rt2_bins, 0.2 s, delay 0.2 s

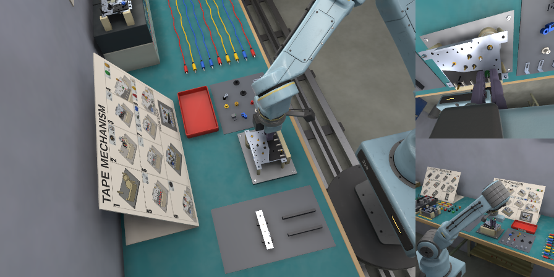R 458 -137 65, 1 0 -100, 2 -100 0, 9. Camera 622 276 791, 0 -52 -85, -97 19 -12

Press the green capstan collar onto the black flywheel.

0 128 128 128 128 128 128 231
